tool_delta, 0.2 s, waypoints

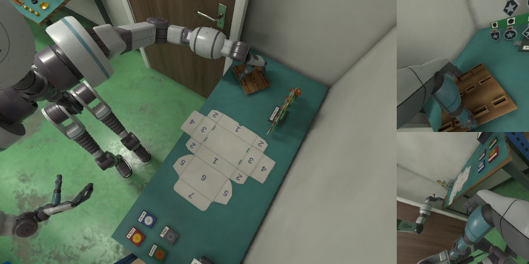R -595 1098 143, 25 3 97, 93 26 -25, 119, tips 21 -14 152, 30 130 154, 6 130 155. L 313 1144 778, 0 100 -1, -92 0 -39, 119, tips 22 17 150, 30 -129 154, 6 -128 155. Base. Camera 1183, 0 94 34, 100 0 0

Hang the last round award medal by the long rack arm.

R500500500t500500500i500500500m500500500 L503500500500499445492t499477504i500517504m500511501 B500500500
